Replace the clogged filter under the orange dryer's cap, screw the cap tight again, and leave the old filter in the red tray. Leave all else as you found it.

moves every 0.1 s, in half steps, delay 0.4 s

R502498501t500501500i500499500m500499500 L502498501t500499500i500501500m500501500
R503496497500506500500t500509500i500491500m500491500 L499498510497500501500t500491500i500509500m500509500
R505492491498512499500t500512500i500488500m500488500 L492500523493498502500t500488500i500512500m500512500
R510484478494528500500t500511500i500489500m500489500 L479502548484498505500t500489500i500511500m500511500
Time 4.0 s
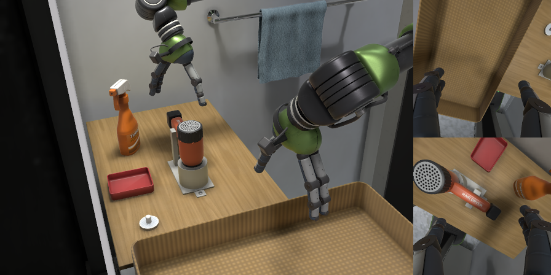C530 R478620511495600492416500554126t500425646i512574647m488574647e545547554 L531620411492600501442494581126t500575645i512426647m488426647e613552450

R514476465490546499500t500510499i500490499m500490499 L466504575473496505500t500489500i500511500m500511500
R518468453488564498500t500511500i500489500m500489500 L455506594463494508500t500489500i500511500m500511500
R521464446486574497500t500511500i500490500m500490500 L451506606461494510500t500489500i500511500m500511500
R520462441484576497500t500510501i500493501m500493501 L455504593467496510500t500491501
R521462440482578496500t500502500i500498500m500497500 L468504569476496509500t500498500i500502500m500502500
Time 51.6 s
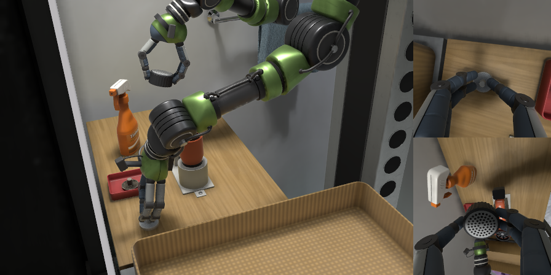C530 R468609516477595479594527520050t500464645i512530646m488531645e552589593 L460659444477594474462516591016t500517646i512484647m488483647e555576476

hold
Lt500501500
hold
hold
Lt500496500i500505500m500505500
hold
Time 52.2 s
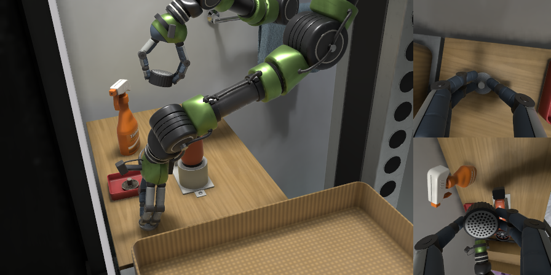C530 R468609516477595479594527520050t500464645i512530646m488531646e552589593 L460661444477594474462516591016t500516645i512484647m488483647e554576476

L502498502t500496500i500505500m500505500
Lt500496500i500505500m500501500
Lt500496500i500505500
Lt500501500i500505500
L502498500t500499500i500503500m500502500
Lt500497499i500502499m500505499
Lt500495498m500505498
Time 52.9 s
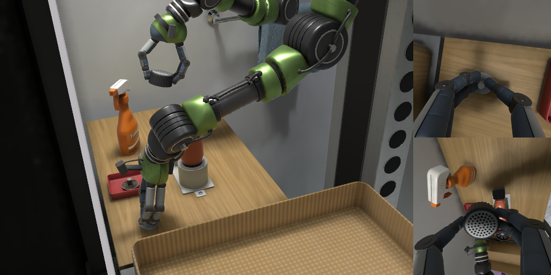C530 R468609516477595479594527520050t500464645i512530646m488531646e552589593 L460661444477594474462516591006t500511645i512491647m488487647e554576476

Lt500495498i500502498m500505498
Li500501499
hold
Lm500505498
hold
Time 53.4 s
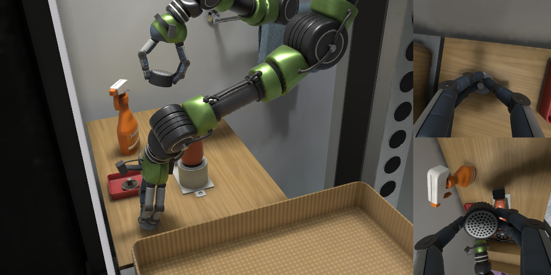C530 R468609516477595479594527520050t500464645i512530646m488531645e552589593 L460661444477594474462516591002t500510645i512495646m488487647e554576476

R502496502 L502494500
R502484502e498486500 L502484500e497484497
R502466502e498468498 L502466500e497466497
R502448500e498452498 L502448502e497450497
R502438500e497446497 L502436502e498446500
R504436501e497446495 L502434502e500446500
R502440502e497448497 L502440500e498446498
R502454502e500448500 L502454500e493444496
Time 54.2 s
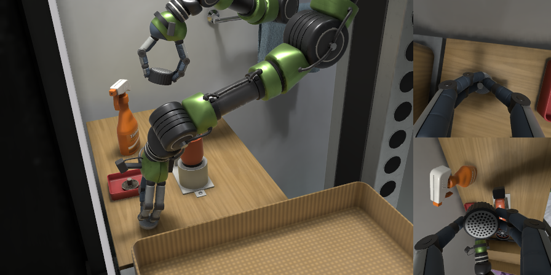C530 R468605516477595479594527520050t500464645i512530646m488531645e552585593 L460657443477594474462516591002t500510645i512495645m488487647e554572476

Re502462502 L502474500e491454494
R502490500
L502496502
hold
hold
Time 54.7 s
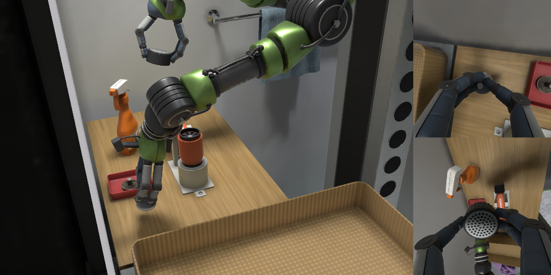C530 R468593516477595479594527520050t500464645i512530646m488531645e551573593 L460645444477594474462516591002t500510645i512495645m488487647e554560476

hold
L507490508500502500500
L513480513502504500500
L525460526500506500500
L535442538500508500500
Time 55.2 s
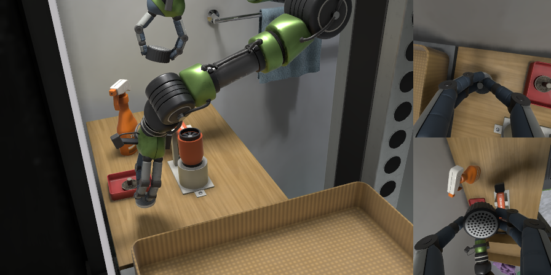C530 R468593516477595479594527520050t500464645i512530646m488531645e552573593 L460644444477594474462516591002t500510645i512495645m488487647e554560476

L546424551500510500500
L552412561500512500500
L558408564500512500500
L561410567500514500500
L564418571500514498500
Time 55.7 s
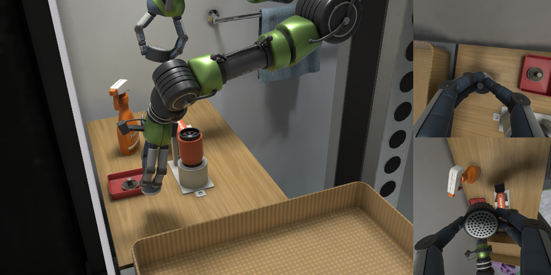C530 R468592516478595479594527520050t500464645i512530646m488531645e552573593 L466636450475594476466515593002t500510645i512495645m488487647e564565481

L569428577500514498500
L574450584500512500500
L577472589500512500500
L572502583500512500500
L562524571500512500500
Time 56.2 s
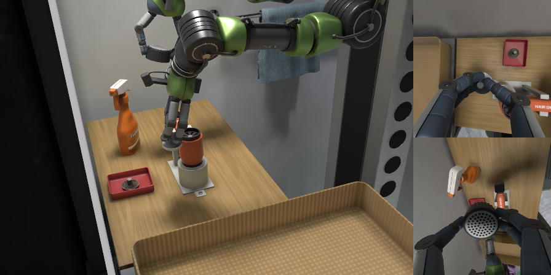C530 R468592516478595479594527520050t500464645i512530646m488531645e552573593 L479617464473594478475515596002t500510645i512495645m488487647e579571489

L546532551
L530526533502506498500
L515514516
hold
hold
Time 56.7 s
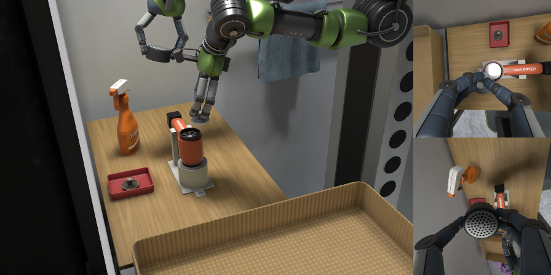C530 R468592516477595479594527520050t500464645i512530646m488531645e551573593 L493617481471594480484516597002t500510645i512495645m488487647e595573496

hold
hold
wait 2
L489500502498500502500
L475502501
L456506503496500501500
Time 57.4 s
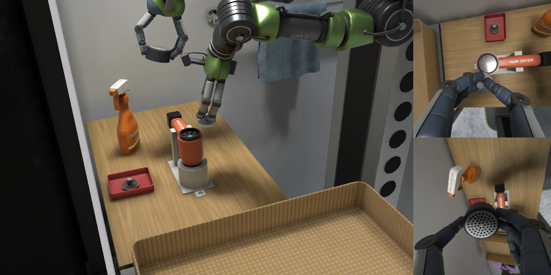C530 R468592516477595479594527520050t500464645i512530646m488531645e551573593 L495619483471594481485515598002t500510645i512495645m488487647e597573496

L446508502496500499500
L454516502496500499500
L469520501496500499500
L487520501
L498516502
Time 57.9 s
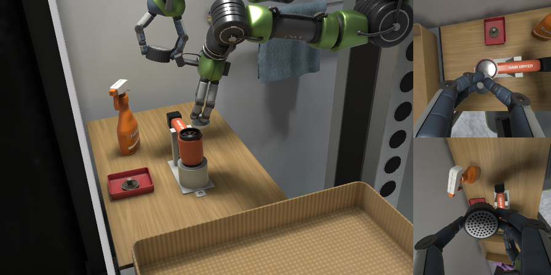C530 R468592516477595479594527520050t500464645i512530646m488531645e551573593 L489620483471593479485517597002t500510645i512495645m488487647e592573495

L502512500
L502512500
L502514500
L502514500
L502512500
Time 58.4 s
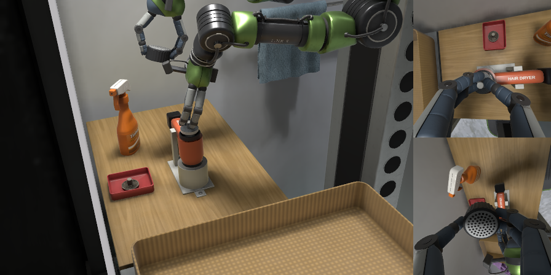C530 R468592516477595479594527520050t500464645i512530646m488531645e551573593 L484624483472593478485519597002t500510645i512495645m488487647e588572494

L502508500
L502504500
hold
hold
Lt500497499
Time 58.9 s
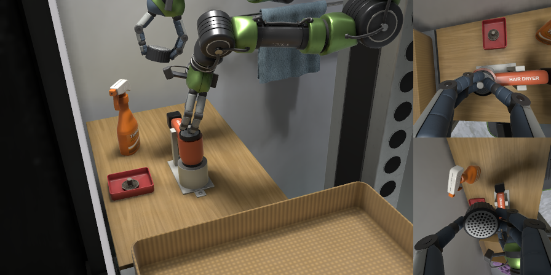C530 R468592516477595479594527520050t500464645i512530646m488531645e551573593 L484627483472593478485519597002t500510645i512495645m488487647e588572494

L502500500500502500500t500499500m500502499
L502498500t500501500m500499500
L502496500t500502500i500498500m500498500
L502494502t500503500i500496500m500497500
L502490502500498502500t500504500i500495500m500496500
L502488502t500505500i500492501
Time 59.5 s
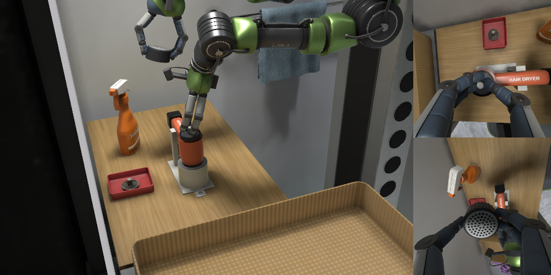C530 R468592516477595479594527520050t500464645i512530646m488531645e551573593 L484627483471593478486519597002t500510645i512495645m488487647e588572494

R504500501 L502484500500496500500i500492501m500499500
R508504493502496500500 L505476495500494500500
R516512483502492500500 L511466488502490500500i500496501
R529524461504482501500 L528464465502484500500
R541536444506474499500 L546466440502478498500
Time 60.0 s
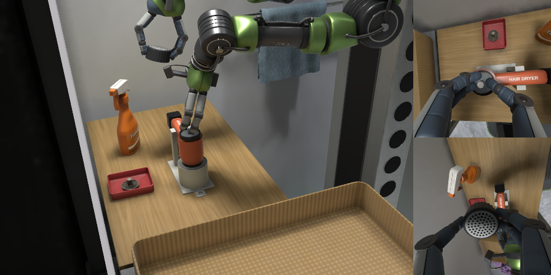C530 R468592516477595479594527520050t500464645i512530646m488531645e551573593 L484625483471593478485519597014t500516645i512488646m488483647e588572495

R553544428508466500500 L563476418502474498500t500501500
R557550418511462498500 L572484403502470498500
R562554415511460498500 L576492398502470500500
R562554415509458498500 L578496396500468500500
R562554415507458497500 L576498396500468500500
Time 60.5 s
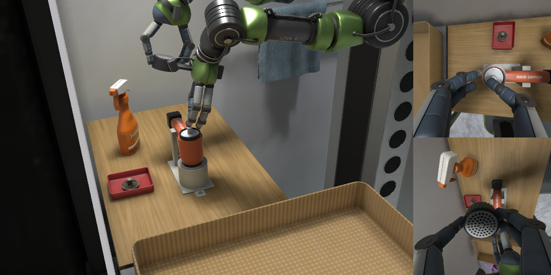C530 R474598507480596479590526534050t500464645i512530646m488531645e551573591 L491619474475594476473517595016t500517645i512484647m488483647e593573495

R559554417507460497500 L578500398500468500500
R556550420505462497500 L573500401500470500500
R552546430505464497500 L569502409500472500500
R541534445502472498500 L554500430498478500500
R529522463502480500500 L537500453498484500500
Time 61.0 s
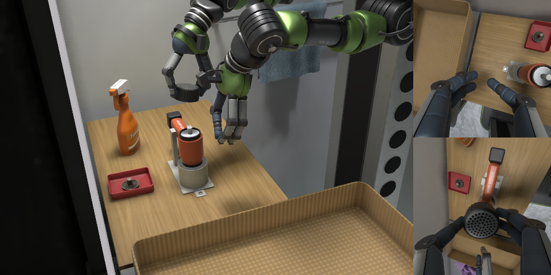C530 R488611488488598482576521562050t500464645i512530646m488531645e549572584 L508618451480594472451515586017t500518645i512484647m488483647e600573497

R516510483500490500500 L520498476
hold
hold
hold
hold
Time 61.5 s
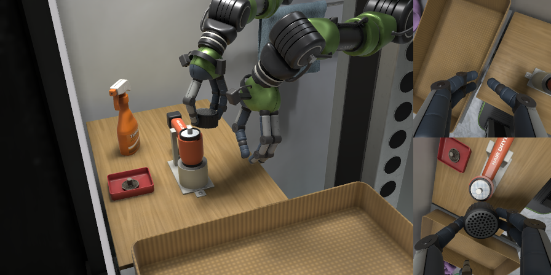C530 R496618476492598483562518576050t500464645i512530646m488531645e547570578 L519618436485594470438515577017t500518645i512484647m488483647e600573499

hold
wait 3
R499500504
hold
hold
R502498502
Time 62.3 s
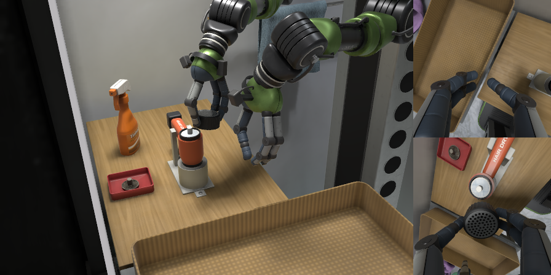C530 R496618476492598483562518576050t500464645i512530646m488531645e547570578 L519618436485594469438515577017t500518645i512484647m488483647e600573498

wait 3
Ri500473491
hold
hold
R492498510
R481500520
R464502533498500502500
R456504542
R459508538496500501500
R471512530
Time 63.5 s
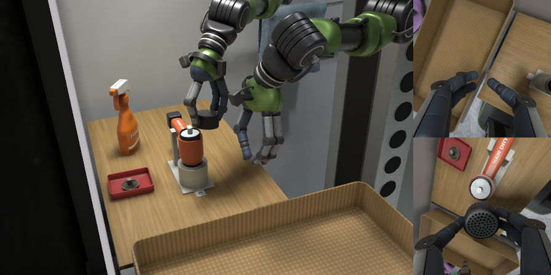C530 R495618478492598483562518576050t500464645i512530646m488531645e547570579 L519618436485594469438515577017t500518645i512484647m488483647e600573498

R484516517
R494518507
R502522502
R502522500
R500518500
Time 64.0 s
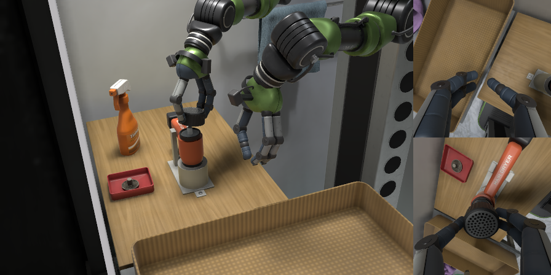C530 R487621484492598480562520576050t500464645i512530646m488531645e547571583 L519618436485594469438515577017t500518645i512484647m488483647e600573498

R498512498
R497506495
R497502495
R497500493
R497500495502502498500
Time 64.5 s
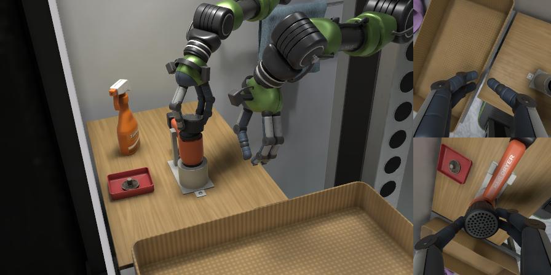C530 R486625484492598481562520576050t500464645i512530646m488531645e547571582 L519618436485594469438515577017t500518645i512484647m488483647e600573498

R497502495507500497500
R498502498510500494500
R498502498514500491500
R497504497519500488500
R497504497523500487500
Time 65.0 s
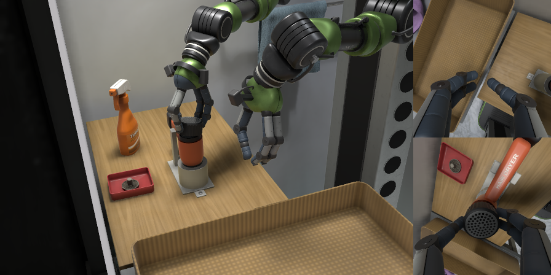C530 R486626483493598482563518576050t500464645i512530646m488531645e546570580 L519618436485594469438515577017t500518645i512484647m488483647e600573499

R498504498523500487500
R500502500516500491500
R503502503
hold
R503500505
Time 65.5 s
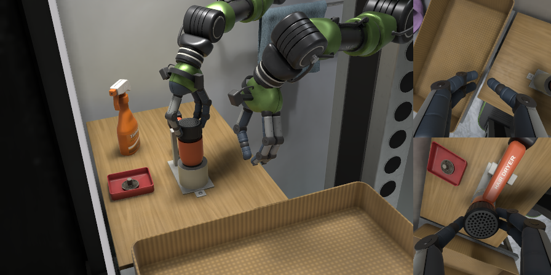C530 R485627482502600498563500577050t500464645i512530646m488531645e541568572 L519618435485594469438515577017t500518645i512484647m488483647e600573498

hold
hold
R502500502500522500500
R502500502500548500500
R504500501500584498500
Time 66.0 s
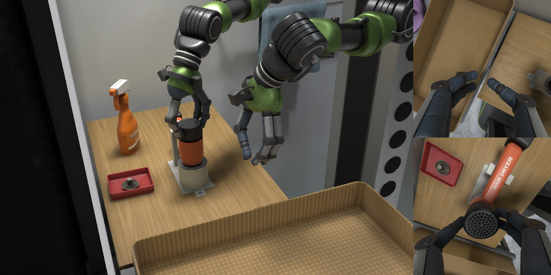C530 R485627482503600500563498577050t500464645i512530646m488531645e540567570 L519618436485594469438515577017t500518645i512484647m488483647e600573499

R504500501500610500500
R502500500500626500500
R500500498500632502500
R500500498500634500500
R500500498500634500500
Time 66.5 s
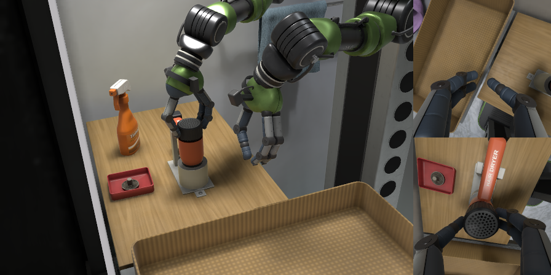C530 R486627482504600498589497545050t500464645i512530646m488531645e540566567 L519618436485594469438515577017t500518645i512484647m488483647e600573499

R500500498500634500500
R500500500500632500500
R498500500502632500500
R498500502500632500500
R498498502500632500500
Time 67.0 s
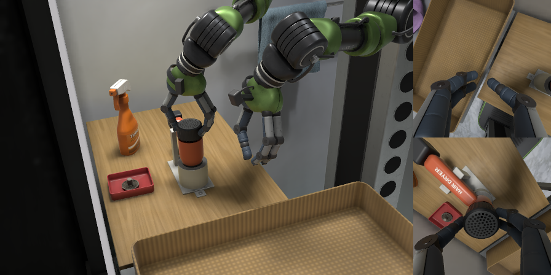C530 R486628482501600496586497449050t500464645i512530646m488531645e536558553 L519618436485594469438515577017t500518645i512484647m488483647e600573499

R498500502500632500500
R498500502500632498500
R500500502498634498500
R499500504498634500500
R499500504498634500500
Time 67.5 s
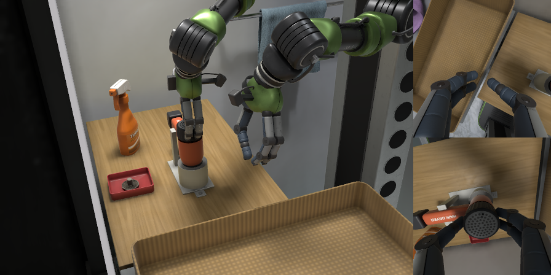C530 R486628481496600498494498400050t500464645i512530646m488531645e526544538 L519618435485594469438515577017t500518645i512484647m488483647e600573499

R499500504498634500500
R499500504496634499500
R499500504496634499500
R499500504496634499500
R499500504496634501500
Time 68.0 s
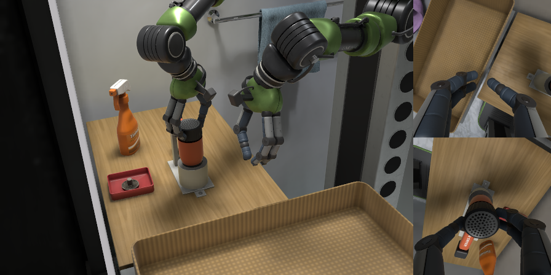C530 R485628481496600502418498443050t500464645i512530646m488531645e517538537 L519618435485594469438515577017t500518645i512484647m488483647e600573499

R502500502496634501500
R502500502496634501500
R502500502498634502500
R502500502498636502500
R502500502497636503500
